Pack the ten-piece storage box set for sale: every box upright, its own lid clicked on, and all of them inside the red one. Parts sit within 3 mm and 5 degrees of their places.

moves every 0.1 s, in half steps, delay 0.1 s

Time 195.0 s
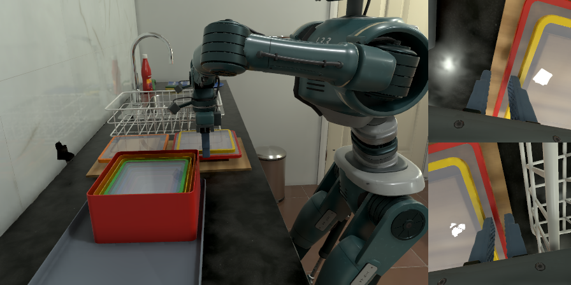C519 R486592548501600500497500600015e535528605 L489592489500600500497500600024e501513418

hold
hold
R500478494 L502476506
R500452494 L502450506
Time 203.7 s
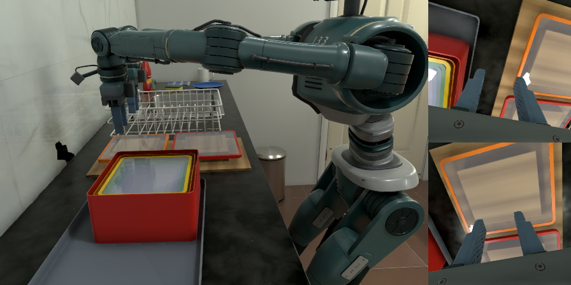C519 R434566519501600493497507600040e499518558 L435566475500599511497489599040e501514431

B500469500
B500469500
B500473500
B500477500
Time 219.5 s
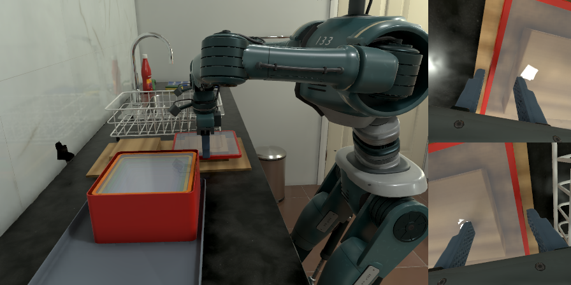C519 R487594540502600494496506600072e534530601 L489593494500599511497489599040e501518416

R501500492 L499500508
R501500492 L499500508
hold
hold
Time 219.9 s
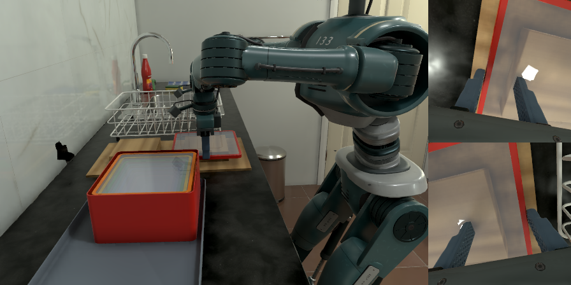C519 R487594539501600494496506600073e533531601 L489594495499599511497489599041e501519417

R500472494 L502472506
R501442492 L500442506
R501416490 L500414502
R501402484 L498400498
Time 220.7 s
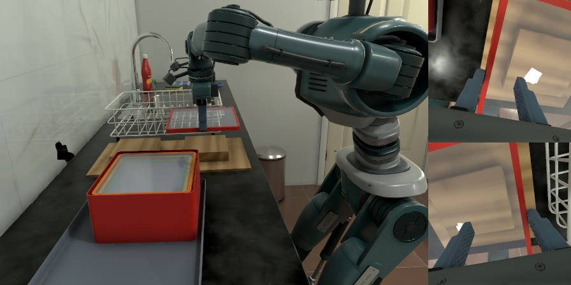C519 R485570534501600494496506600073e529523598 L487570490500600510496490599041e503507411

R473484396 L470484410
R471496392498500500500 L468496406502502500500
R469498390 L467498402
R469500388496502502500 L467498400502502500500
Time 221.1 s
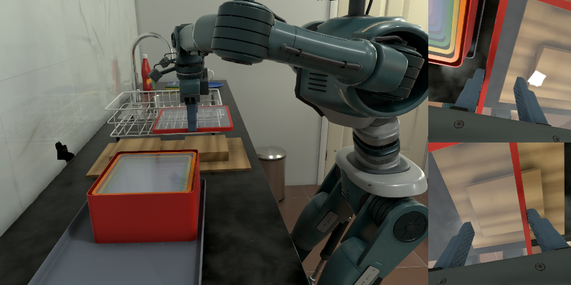C519 R479566514501600495497505600073e514519583 L480566470500600510497490599041e508506394

R469500388 L467498402
R469498388 L467498402502502500500
R469498388498500500500 L467498402
R470498386 L467498400502502500500e535506450
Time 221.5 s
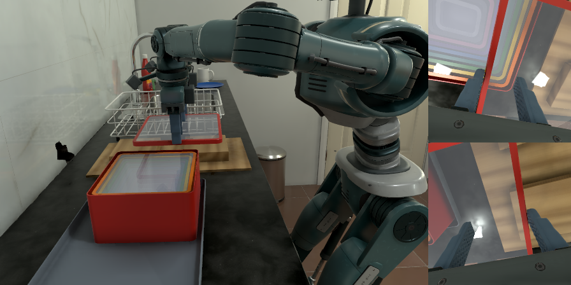C519 R472566491501600495499505600073e503518563 L473566447500600510499490600041e515509379

R469500388 L467498400
R469498388496502502500 L467496402502502500500
R471500390 L468498404
R471500394 L468500406502502502500
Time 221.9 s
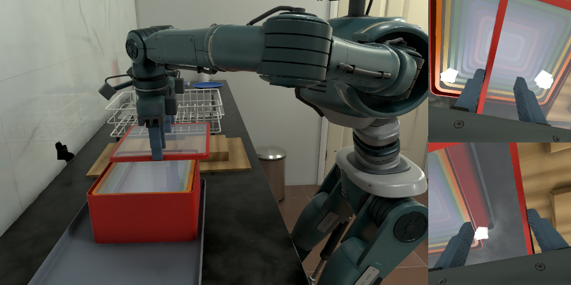C519 R465566468501600495500505600073e498518539 L465566424501600510500490600041e522511369

R478504412498500500500 L475504426
R486508439 L483508451502502500500
R494506468 L491506479
R499502486
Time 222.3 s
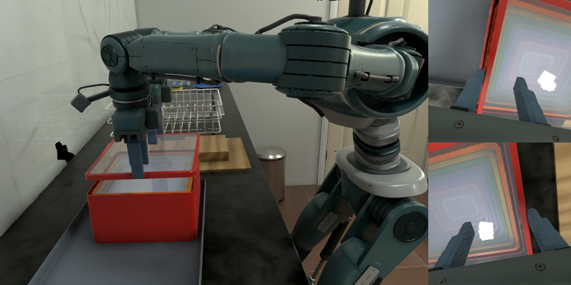C519 R460567451501600495501505600072e500518518 L460567407501599510501490599041e525514365

hold
hold
R501514492 L502512506
R500530494 L502526506
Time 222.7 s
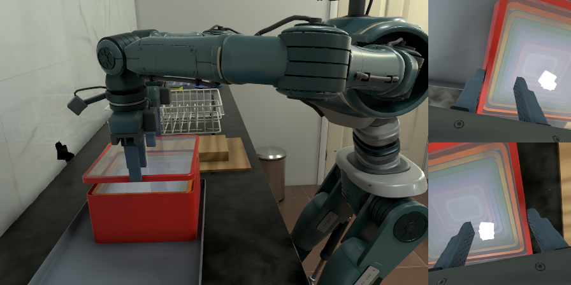C519 R460568450501600495501505600073e500518516 L459568406501600510501490600041e526514365

R502532494 L502530506502500500500
R502526494 L500524506
R502518494 L502516506
R502512496 L499510508
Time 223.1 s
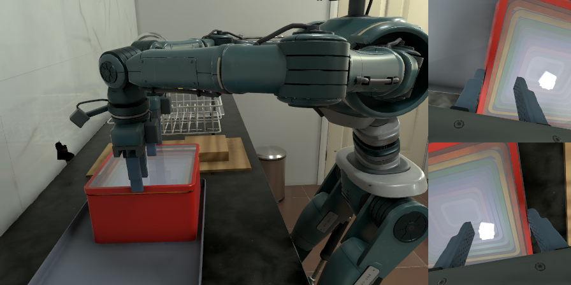C519 R460574450501600494500506600073e500521517 L460573406501600510501490600041e525516365

R502508494 L500506506
hold
L502498506
hold
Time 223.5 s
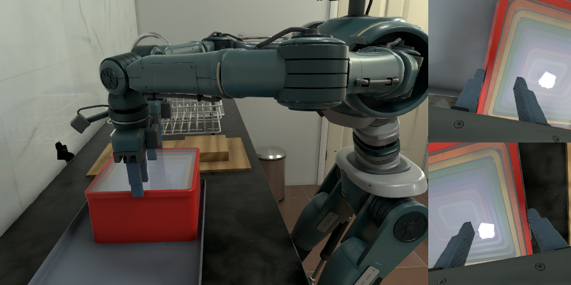C519 R460576450501600494500506600072e499522517 L459575406501600510501490600041e525517365

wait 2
R502500496 L502500506
R502500498 L502500504
R502500500 L500500502
R502498502 L500498500
R500498504 L500498498
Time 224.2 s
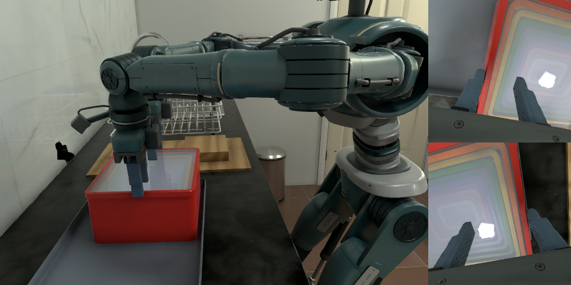C519 R460576450501600494500506600072e499523518 L460576406501599510501490599040e525517364

hold
L500500498
hold
hold
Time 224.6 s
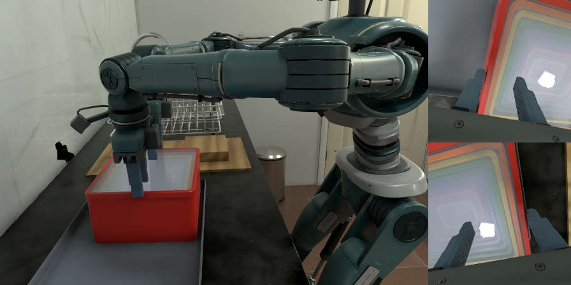C519 R460576450501600494500506600072e499522518 L460575405501599511501489599040e526517364

R500494500 L500494500
R500488498 L500488502
R501490484 L501490514
R502498472 L502498526e493492508
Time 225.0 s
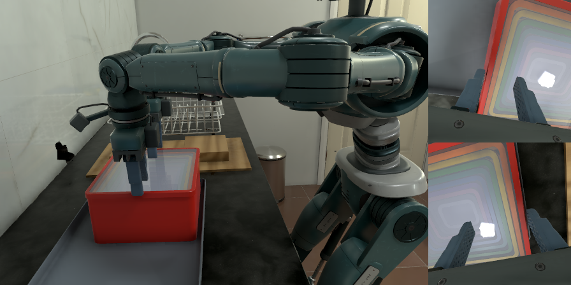C519 R460575450501600494500506600072e499522518 L459574406501599511501489599040e526517364

R499508480500502502500 L501508520e496494506
R498516494 L500514506
R500518498500500500500 L498516500
R500522498 L498520498502502500500
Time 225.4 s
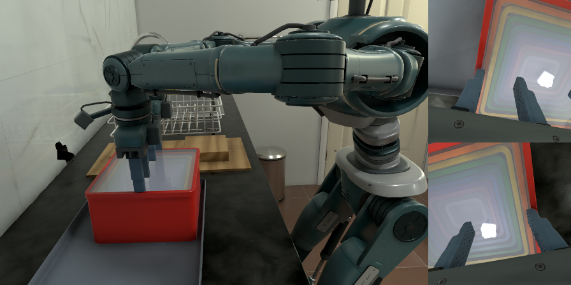C519 R460575446500600494501506600072e500522514 L460575409500599510501490599040e525516366

R498528498 L498528498
R498534496 L498534498
R498534498 L498532498500500498500
hold
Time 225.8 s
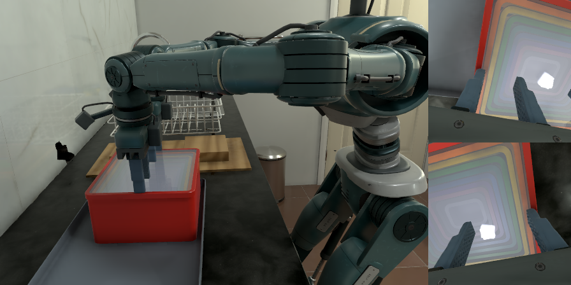C519 R460576446499600495501505600072e501522512 L460575409499599510502490599040e524516365

hold
R500510496494500498539 L498508498504500496540
R500484498 L500484498504500496540
R504450502496500498500 L503450490502500500540
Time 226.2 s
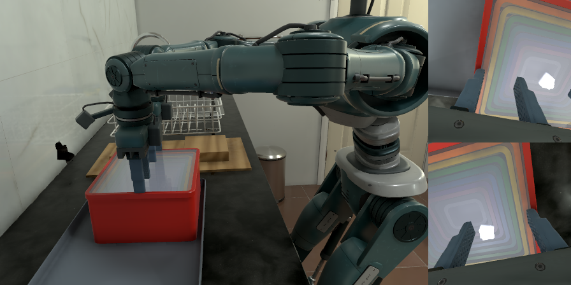C519 R460575446499600496501505600074e501522512 L460575410500600510502490599045e524516366

R512420507 L513420493502500502540
R527424516 L529424486502500500540
R540442525 L542442477502500500537
R556452536 L556452468500500500500
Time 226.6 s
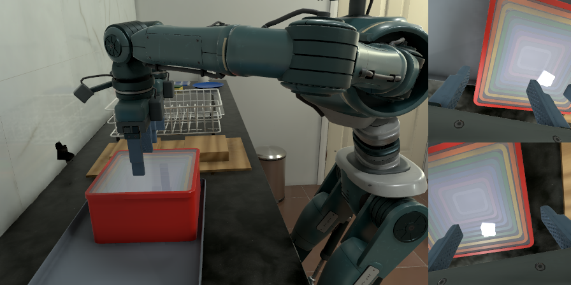C519 R463562448500600494501506600110e500515516 L463562407500599511501489599082e528512363

R567456543 L569454463
R560464538 L560464466
R542476527 L544476475
R521488513 L523490488
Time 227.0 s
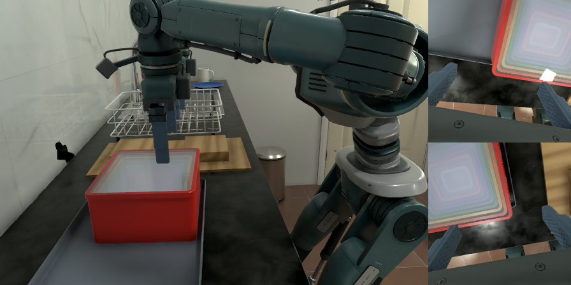C519 R477552457500600494501506600110e499509532 L477551399499599511501489599110e541511354

L506498496
hold
hold
hold
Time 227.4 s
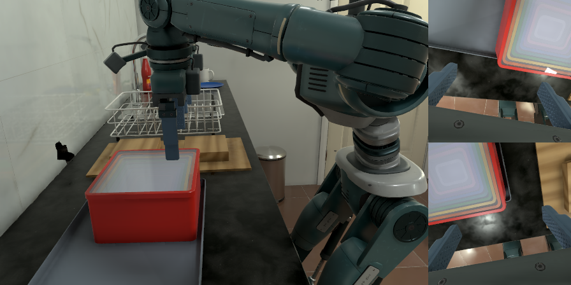C519 R479551458500600494501506600110e499509533 L479550398500599511501489599110e542511354

hold
hold
hold
hold
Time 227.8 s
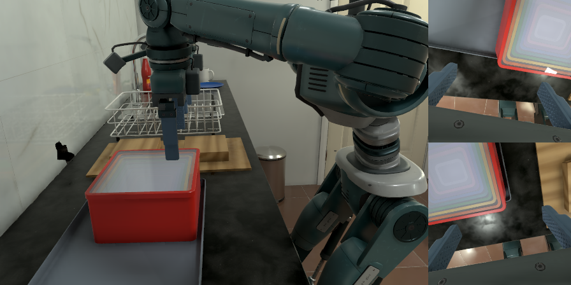C519 R479551458500600494501506600110e499509533 L479550398500599511501489599110e542511354

hold
hold
hold
hold
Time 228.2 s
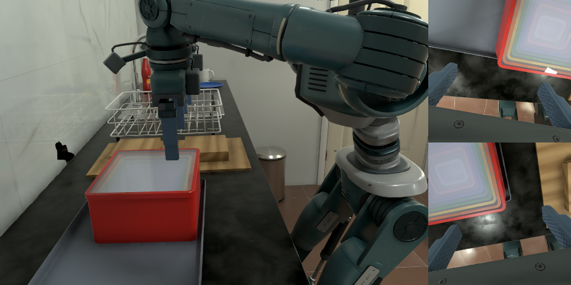C519 R479551458500600494501506600110e499509533 L479550398500599511501489599110e542511354

done
